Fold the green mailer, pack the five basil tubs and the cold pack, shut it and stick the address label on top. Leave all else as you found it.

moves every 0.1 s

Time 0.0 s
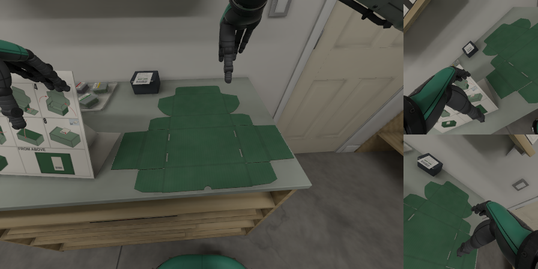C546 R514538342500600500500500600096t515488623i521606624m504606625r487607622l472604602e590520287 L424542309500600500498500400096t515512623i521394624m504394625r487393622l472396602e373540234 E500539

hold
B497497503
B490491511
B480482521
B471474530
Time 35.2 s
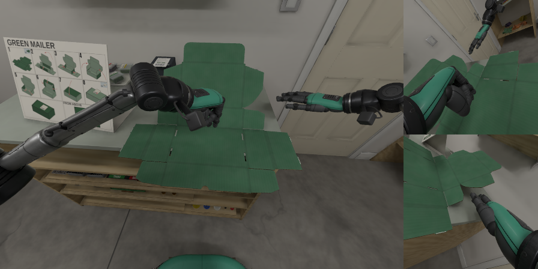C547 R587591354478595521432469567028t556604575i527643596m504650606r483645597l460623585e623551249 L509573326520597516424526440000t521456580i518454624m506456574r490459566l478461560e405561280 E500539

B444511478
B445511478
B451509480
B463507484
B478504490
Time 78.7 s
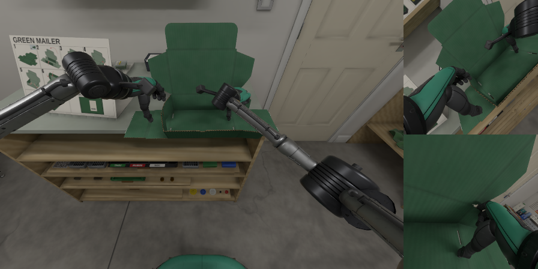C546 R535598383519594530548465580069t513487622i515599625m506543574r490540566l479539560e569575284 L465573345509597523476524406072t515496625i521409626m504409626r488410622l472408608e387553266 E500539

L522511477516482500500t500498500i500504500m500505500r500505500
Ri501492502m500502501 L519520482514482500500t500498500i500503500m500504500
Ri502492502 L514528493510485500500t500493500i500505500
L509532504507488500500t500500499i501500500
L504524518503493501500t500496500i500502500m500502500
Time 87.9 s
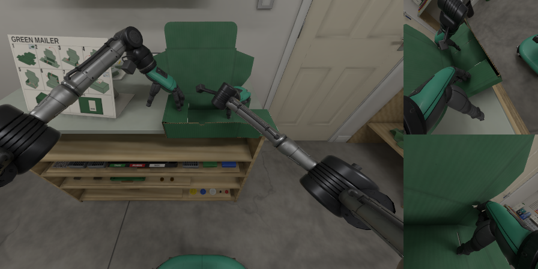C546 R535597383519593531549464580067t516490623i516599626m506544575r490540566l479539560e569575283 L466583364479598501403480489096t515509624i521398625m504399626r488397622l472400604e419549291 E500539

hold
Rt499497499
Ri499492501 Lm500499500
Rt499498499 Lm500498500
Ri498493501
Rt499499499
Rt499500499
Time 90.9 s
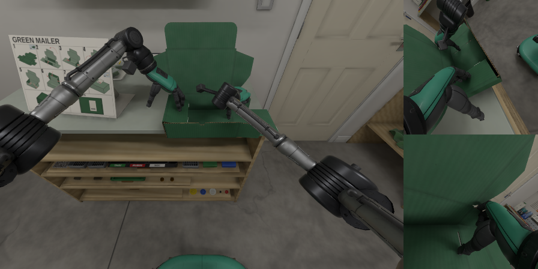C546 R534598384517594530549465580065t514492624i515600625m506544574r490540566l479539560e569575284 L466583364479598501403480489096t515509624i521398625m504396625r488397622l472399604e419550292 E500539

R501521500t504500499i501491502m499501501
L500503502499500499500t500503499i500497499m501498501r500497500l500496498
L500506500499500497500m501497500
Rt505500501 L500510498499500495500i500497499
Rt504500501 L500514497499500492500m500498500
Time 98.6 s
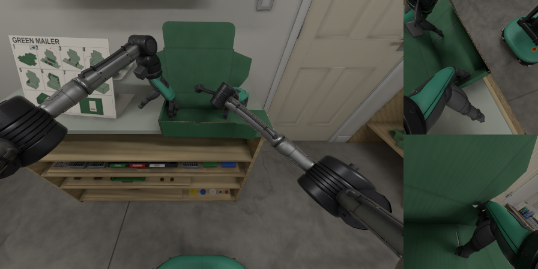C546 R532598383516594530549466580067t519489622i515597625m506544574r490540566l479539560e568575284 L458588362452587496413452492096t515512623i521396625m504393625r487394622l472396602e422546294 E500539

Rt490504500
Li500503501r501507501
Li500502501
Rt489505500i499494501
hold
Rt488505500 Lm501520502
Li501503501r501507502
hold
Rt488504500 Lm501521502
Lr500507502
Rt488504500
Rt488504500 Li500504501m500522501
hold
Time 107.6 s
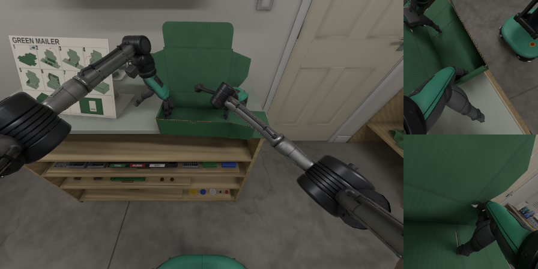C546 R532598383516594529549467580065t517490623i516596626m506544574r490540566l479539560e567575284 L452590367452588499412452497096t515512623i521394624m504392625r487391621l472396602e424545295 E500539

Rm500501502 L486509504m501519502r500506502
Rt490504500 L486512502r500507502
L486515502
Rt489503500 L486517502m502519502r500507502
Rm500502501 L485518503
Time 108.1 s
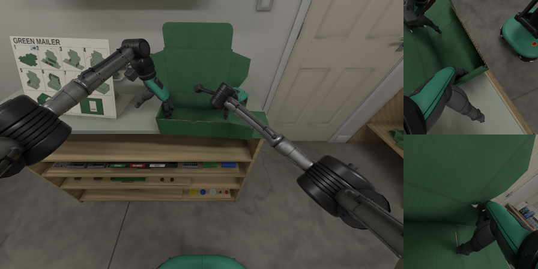C546 R532598384516594530549466580064t517491623i516596626m506543575r490540566l479539560e567575285 L452592368454589500411454497096t515512623i520396624m505394624r487393622l472396602e424547295 E500539

Rt488503499 L485517503r500506501
L485516503498498506500i500513503
Ri498495501 Lm500517503
Rt487504499
Rt487504500 Lm499516503
Lm499516503
Rt487504500
Rt486503499 Lm499516503
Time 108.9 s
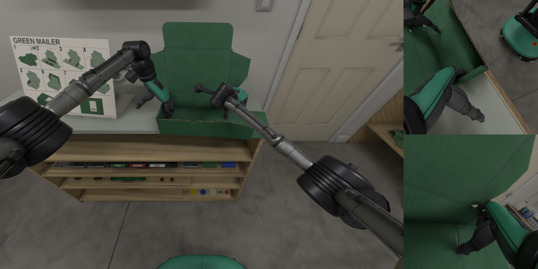C546 R532598384516594530549466580065t517491623i515597625m506544574r490540566l479539560e567575285 L452593368454589500411454497096t515512623i520396624m505394625r487394621l472396602e424547295 E500539

Rt486503499 Lm499515503
Li501512503
Lm498515503
Lr500504502
Rm500502502
Rt485504499
Lr500505501
Li501513503
hold
hold
Lm498515503
Rm499501503
hold
Lm498515502
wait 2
Rm500502501
Rt486504498
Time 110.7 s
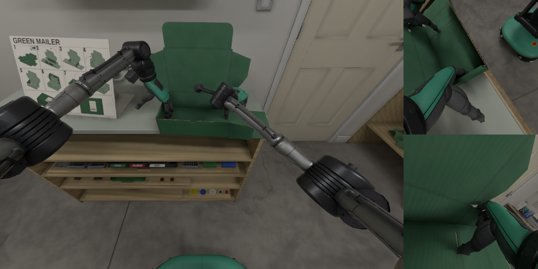C546 R532598384516594530550467580064t515491623i516597626m506543575r490540566l479539560e567575285 L452593368454589500411454498096t515512623i521396624m504394626r487393622l472396602e424547295 E500539

hold
Rm499502501
Rt486503499
Rt488503499 Lm498515501
Rt489503499
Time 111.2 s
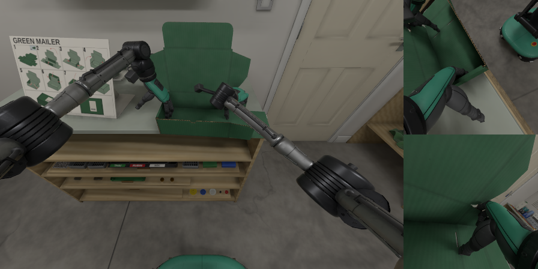C546 R532598384516594530550466580064t513492623i516597625m506544574r490540566l479539560e567575285 L452593368454589500411454498096t515512623i521396624m504394625r487393622l472396602e424547295 E500539

Rt490502499m500502502 L487511504498499506500
Rt492502499 L489511506i501513503
L491510508499500506500m499514502r501504501
Rt494502500 L492510509i501512503
Rm500502502 L492509507499500505500
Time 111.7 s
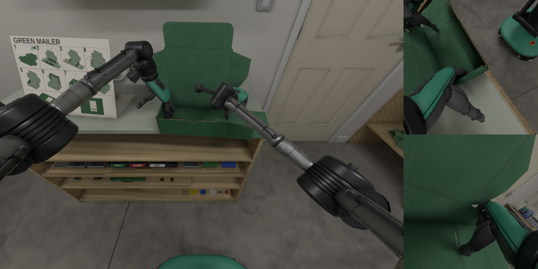C546 R533598384516594530550466580064t513492623i515597625m506544574r490540566l479539560e567575285 L453593369453588500412453500096t515512623i522398625m504396625r488395622l472396602e427546296 E500539

Rt495501500 L491509506m498511502r500502501
R507523502 Lm498510502r499501501
Rt496501499 Li499510502m498509502r499500500
L491509504500498504500m498509502
R507520502499502497500t496501500 Lm498508502
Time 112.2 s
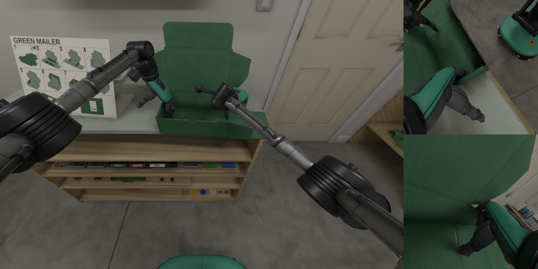C546 R532598384516594529549466580064t514492623i515597625m506544574r490540566l479539560e567575285 L453594370452588501412452500096t515512623i522399625m504396626r488395622l472396602e428546296 E500539

R507516503498504497500t496502501m500502503 Lr500499500
R508510504495505498500t497502501 Lm499507502
R510503504492504500500 Li499510502r500499500
R518497503490497503500t500499500m500502502 Lm500506501r500499500
R528493500487488505500t503496500 Lm501506501
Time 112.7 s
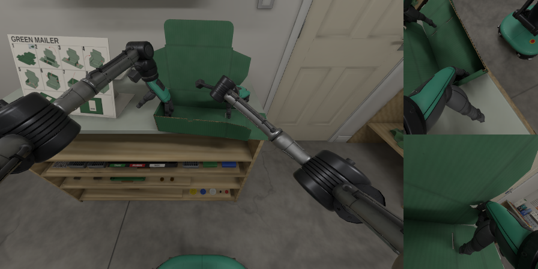C546 R535597383517597520551474582061t511493623i515595626m506544575r490540566l479539560e567573285 L452595369451587500413451500096t515512623i520402626m502398627r487394622l472396602e428546295 E500539

R536491497487482506500t503495500
R539490495488480506500t503497500i499502500 Li500505501m502498499
R539489492491480505500i501511498m500499498 Li501501500m501494498
R537488488493481503500i501512498m500498498 Li501500500m501493498
R530483480496485501500i501510498e536495483 Li501498500m500493499
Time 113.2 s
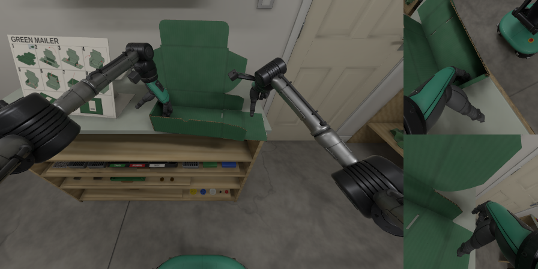C546 R554592379505600505521494597069t515488623i514601625m506544575r490540566l479539560e585571280 L451595369450586500414450499094t515512623i521407627m504398626r487393622l472396602e428546295 E500539

R519475471499489500500 Li500498500m500493499
R510474469501492500500 Li500496499
R505478473501494500500 Li500491498m500493499
R502487483 Li500490497
L500502500i500492498m501493499
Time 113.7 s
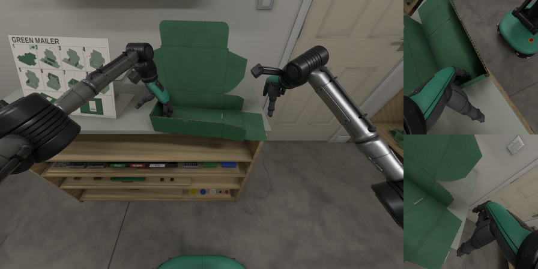C546 R560581366505600507508492599070t515488623i515604624m506544574r490540566l479539560e598570272 L451595369450586500414450499096t515512623i521398625m504396625r487393622l472396602e428546295 E500539

R500501499
hold
Lm500493499
Lm500492499
hold
R499499499
Lm500491499
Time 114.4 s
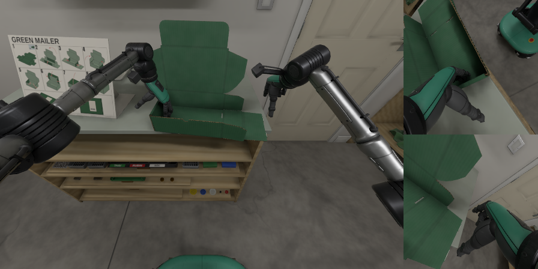C546 R560581365504600506508493599070t515488623i515604624m506544574r490540566l479539560e598570272 L451595369450586500414450499096t515512623i521394624m504395625r487393622l472396602e428546295 E500539

hold
hold
hold
L504502500m500491499
L508500499m500490499
L514496499
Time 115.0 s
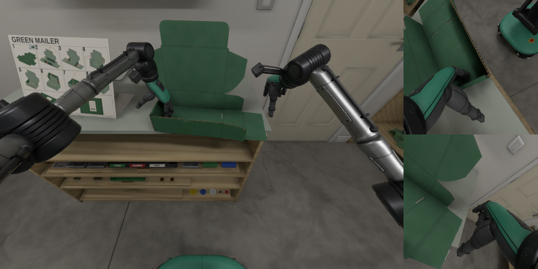C546 R560580365504600506508493599070t515488623i515604624m506544574r490540566l479539560e598570272 L452595369450587500413450499096t515512623i521394624m504393626r487393622l472396602e429546295 E500539

L517491499500500498500m499491498
L514485499500500492500m499496498
L507480498500499486500m500505500
L499474496500497481500m500508501
L494470495501493479500
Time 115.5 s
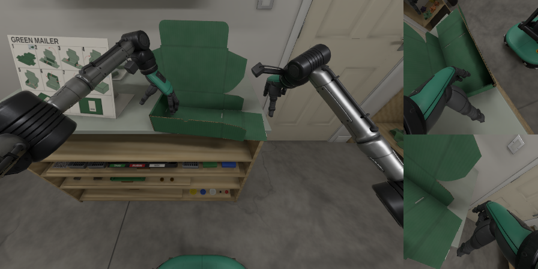C546 R560580365504600506508493599070t515488623i515604624m506544574r490540566l479539560e598570272 L457586368466594499406466497096t515512623i521394624m504390625r487393622l472396602e425545294 E500539

R500500500 L495468494502490480500m500504501e469502489
L502471494501490483500e475502490
L519483497500496488500
L536496501500503492500
L546503504500507494500
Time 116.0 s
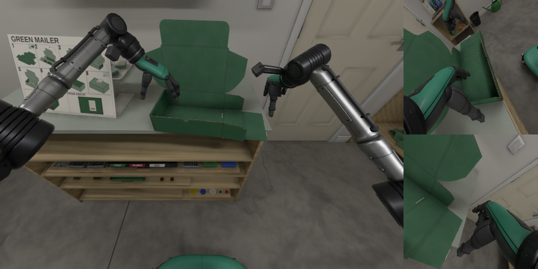C546 R560580365505600506508493599070t515488623i515604624m506544574r490540566l479539560e598570272 L465575366492600499401492488096t515512623i521394624m504394625r487393622l472396602e419546292 E500539

L547505505500508495500
L539504504501507496500
L528503502501505497500
L514502501500503498500
L504500500500501499500
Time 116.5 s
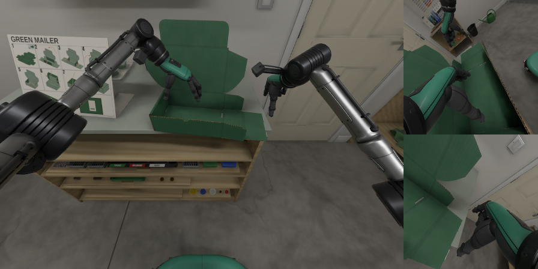C546 R560580365504600506508493599070t515488623i515604624m506544574r490540566l479539560e598570272 L482577368499600499400499499096t515512623i521394624m504394625r487393622l472396602e432546296 E500539

hold
L499500500
hold
hold
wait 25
L498509501500501500500
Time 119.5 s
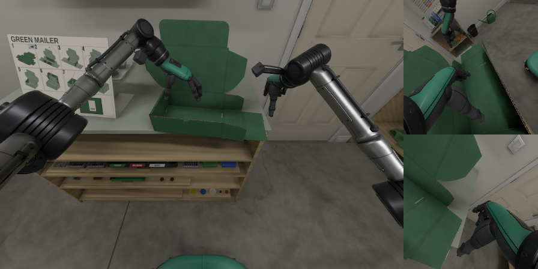C546 R560580365504600506508493599070t515488623i515604624m506544574r490540566l479539560e598570272 L482577368499600500400499499096t515512623i521394624m504394625r487393622l472396602e432546295 E500539

L496519502500502500500
L493532503500503500500
L492540504500503500500
L491542505500503500500
L492538504500503500500
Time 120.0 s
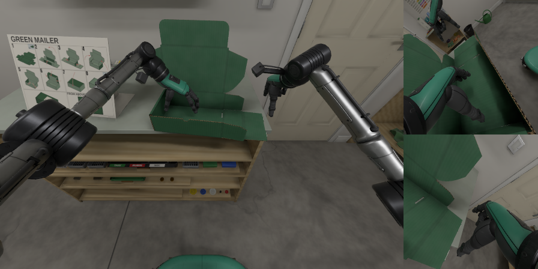C546 R560580365504600506508493599070t515488623i515604624m506544574r490540566l479539560e598570272 L479594370499600499400499504096t515512623i521394624m504394625r487393622l472396602e435550295 E500539

L495528502
L498520501
L499513500
L499511499
hold
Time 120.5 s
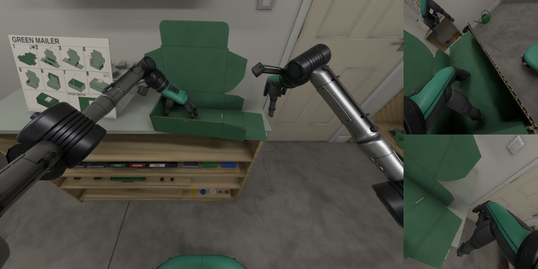C546 R560580365505600506508493599070t515488623i515604624m506544574r490540566l479539560e598570272 L478602372501600501400501505096t515512623i521394624m504394624r487393622l472396602e438552296 E500539

Lm500499501
hold
hold
Lm500499502
L500511500
L500514500
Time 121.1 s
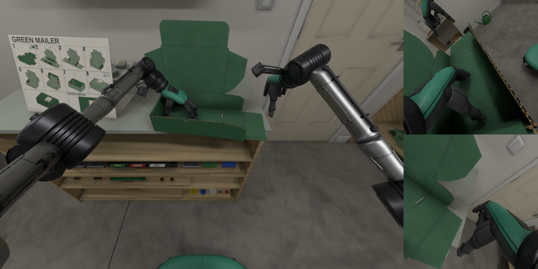C546 R560580365505600506508493599070t515488623i515604624m506544574r490540566l479539560e598570272 L478602372503600501400503505096t515512623i521394624m504394625r487393622l472396602e438552296 E500539

L500516499
Lm499498502
L499517499498501505500
hold
L500518499t500499500m499497502
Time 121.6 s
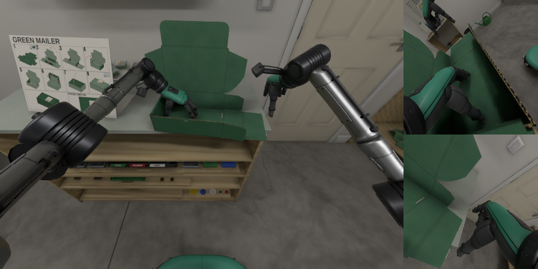C546 R560580365505600507508493599070t515488623i515604624m506544574r490540566l479539560e598570273 L478602373504600501400504506096t515513623i521394624m504394625r487393622l472396602e439551296 E500539

hold
hold
hold
L500518499m499496502
Lt500498500
R497502500500498501500t500504501i500499500 Lt500497500
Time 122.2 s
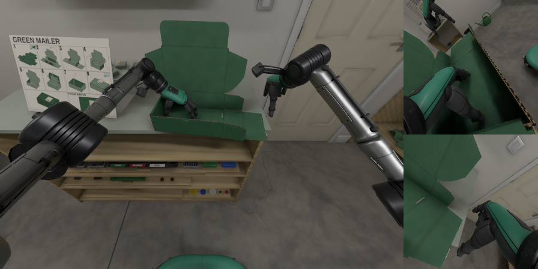C546 R560580365504600507508493599070t515488623i515604624m506544574r490540566l479539560e598570273 L478602373504600502400504506096t515513622i521394624m504394625r487393622l472396602e440551297 E500539

R487503494500493503500t500509503i500495502m500500499r500500499l500500499 Lt500497501
R476505486500488505500t500504501i500499500m500500499r499500500l500500499 Lt500496501
R464506478499483507500t500505500i500497500m501500500l501500500 Lt500494502
R456508472499479509500t500507500i500493500m500500501l500500501
R452508470499477510500t500508499i500494500 Lm499496502
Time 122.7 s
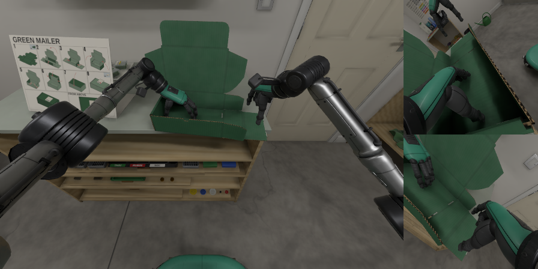C546 R542582353491599506481492598055t515499625i515595626m507543574r490540566l479539560e599574268 L478602373504600502400504506096t516512623i521394624m504394625r487393622l472396602e440551297 E500539

R457512472499479509500t500502499i500496500 Lt499495501
R468521480499484507500t500502500i500497500
R481531490499490505500t500507501i500491501m500500498r501500499l501500499 Lm499496501
R493537501499495503500t500501500i500499500m500500499r501500500l501500500 Lt499497500
R501535512t500503500i500498500 Lm499497501
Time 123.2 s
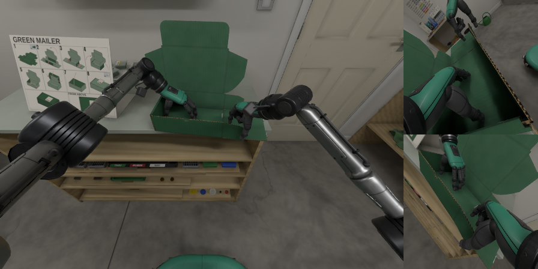C546 R530595346482598503461490592047t515504625i515589626m506544573r490540566l479539560e599581261 L478602373504600502400504506096t515511623i521394624m504393626r487393622l472396602e440551297 E500539

R504525525500500501500t500508500i500493500m500500498r500500498l500500498
R502513535501500501500t500499500i500501500m500500501r499500500l499500500
R495505539501500501500l500500501
R487502537501500502500t500494499i500506499r500500501l500500501
R478501532502500502500t500497499 Lm499498501
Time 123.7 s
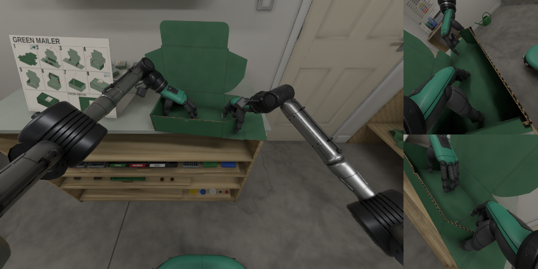C546 R527599362479598504461488591050t515502624i515590626m506544574r490540566l478539560e591581269 L477602373504600502400504506096t515511622i521394624m504393626r487393622l472396602e439551297 E500539

R471501524
R466501514502500501500 Lm499497500
R463502503
R463503492501500501500t503502501
R466506485t510504501
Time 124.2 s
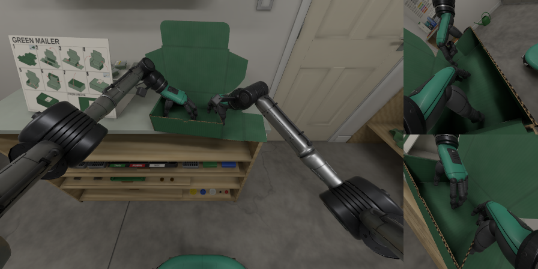C546 R509599364478597506460486590052t510501624i515590625m506545575r490540566l478539560e579581275 L478602372503600501400503506096t515512622i521394624m506393624r487393622l472396602e439551297 E500539

R474507483t512505501m500496500e495507494 Lm496498502
R485504489t508503500
R495502496500501501500 Lm496498502
R499503500t505499500 Lt500497501m496499502
R501503503t506497501m500501500
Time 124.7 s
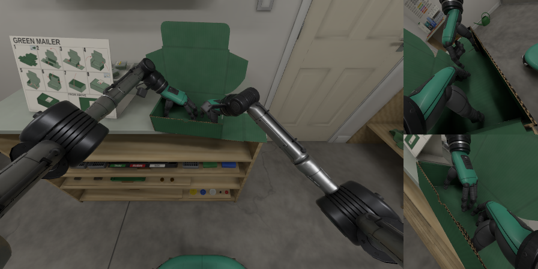C546 R504600360477597507461485591045t515507624i515590625m506543575r490540566l478539560e578584274 L478603373503600501400503507096t515512622i521394624m505393625r487393622l472396602e440551297 E500539

R506501508t505496501 Lm495499502
R515498515t505496500
R525493520t502497500
R531488519t500497500 Lt501496501m495499502
R531481514499501499500t497499500 Lm495499503
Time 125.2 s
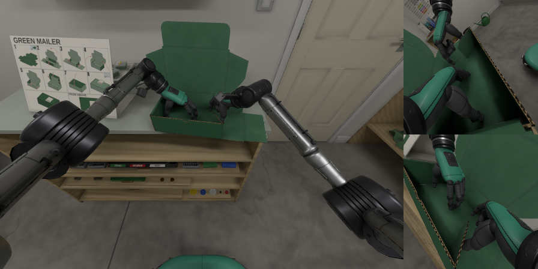C546 R514595366478597507461485591051t519501625i515590625m506544575r490540566l478539560e581581276 L478603373504600501400503507096t514511622i521394624m505393625r487393622l472396602e440551297 E500539

R527471508t496501499
R523466505498502500500t496496499i500506500
R524470507494505503500 Lt501497501
R521481509492507505500t499496500 Lt502497501
R513492508495505504500i500501500
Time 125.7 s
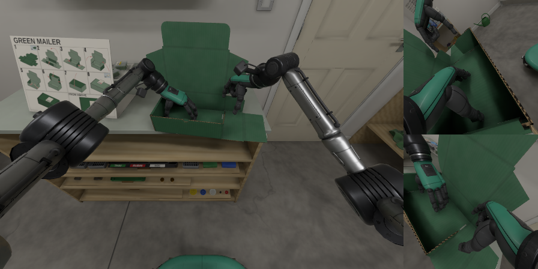C546 R526581368474597501469490594057t515498624i515596625m506544575r490540566l478539560e585574279 L478602373504600501400504507096t514511623i521394624m504393626r487393622l472396602e440551297 E500539

hold
Lm495499501
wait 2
Lt503497501
R501503505 Lm495500501
R501504506
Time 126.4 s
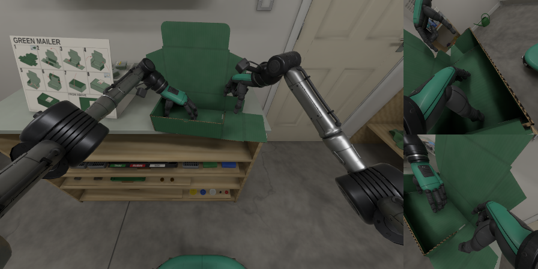C546 R526581369474596501469490595057t515498624i515596625m506544575r490540566l478539560e585574279 L478603372504600501400504507096t515511623i521394624m504394625r487393622l472396602e440551297 E500539

R501504506
Lm495499501
hold
hold
R514504511492508505500t500497500i500503500
R528506518485517511500t500498500i500502500
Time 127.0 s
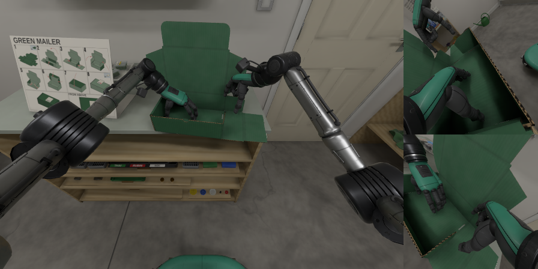C546 R528581370471596499473493596058t515497624i515597625m506544575r490540566l478539560e585573280 L478603372504600501400504508096t515511623i521394624m504393625r487393622l472396602e440551297 E500539

R534507522483521514500t500493500i500506500
R532508521484520513500t500492499i500507499 Lt504497500
R526516517487516511500i500507498
R519526512490511507500
R510532502495504503500 Lt504497501m496500502
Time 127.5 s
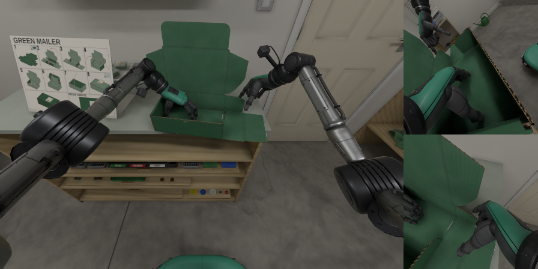C546 R541587378450585487502516599070t515488623i515603625m506544575r490540566l478539560e583571282 L478603372503600501400503508096t515511622i521394624m504393624r487393622l472396602e440551297 E500539

R504530492498498499500
R501521482500490494500 Lt504497501
R500510478501482491500 Lm496500503
R497503479502477489500
R494501481503474488500i500505499
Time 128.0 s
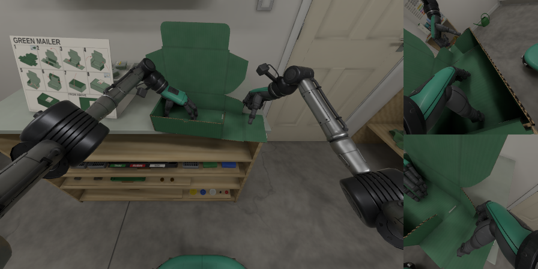C546 R542595368463590479483516597070t515488623i515602625m506544575r490540566l478539560e587574277 L478602372504600501400504508096t516511622i521394624m504394625r487393622l472396602e440551297 E500539

R489501486505473488500i501505498
R486502491506473488500
R482502498506472489500i501502499
R481502504507472491500i501502500
R480503511508473492500 Lt503497501
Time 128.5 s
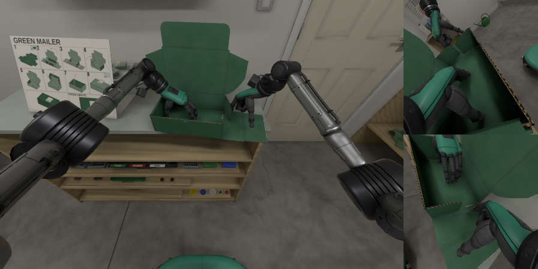C546 R536595363494598480441513580073t515488623i515606623m506544575r490540566l478539560e585571281 L478602373504600501400504507096t516511622i521394624m504394626r487393622l472396602e440551297 E500539

R480504517509474493500i501501500 Lm495500501
R480505524508479495500
R480505529506486497500i501500500 Lt502497501
R483506530503493499500 Lm496499501
R488505527
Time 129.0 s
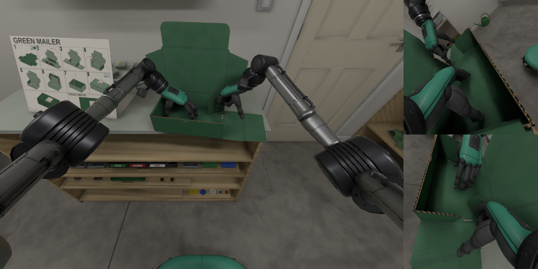C546 R526596374507599492420510559072t515488623i516605624m506544575r490540566l478539560e572564290 L478603372504600501400504507096t516511623i521394624m503394625r487393622l472396602e440551297 E500539

R494505518
R498503510500500500500l501500500 Lm498499502
R500503504i499502499
R501502501 Lt501498500
R506499492i499501499 L498519500m500499502
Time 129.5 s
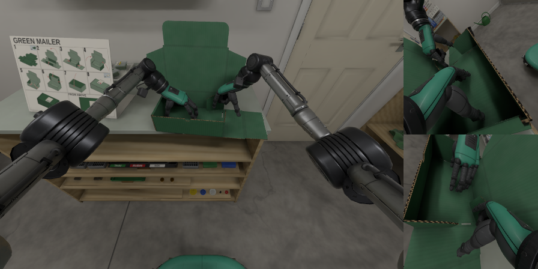C546 R524597377507600494420509559072t515488623i516605624m506544575r490540566l479539559e569562292 L478603373503600502400503507096t516510623i521394624m501393625r487393622l472396602e440551297 E500539

R512496483498502500500i499499500 Lm500500502
R518492476496508501500i499498500 Lt500498501m501500502
R521487475494514503500i500497501e531511484 Lm501501502
R522478480492517505500i500499501e528503488
R521471485491518505500i500502500 Lm501501502
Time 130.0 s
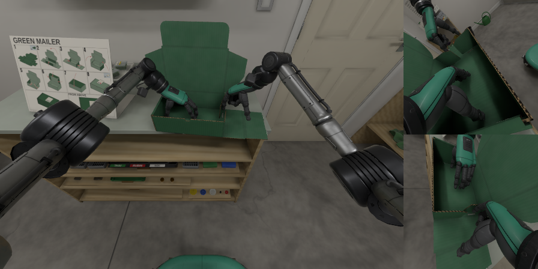C546 R532590365502599487430510570071t515488623i515603624m506544575r490540566l479539559e582567285 L478602373503600502400503506096t517510623i521394624m502393625r487393622l472396602e440551297 E500539

R516471492492516504500 Lt499498500m502501502
R511476497495512503500 L498520498
R506487500497506502500 Lt498498500
Lm502502502
R501501503
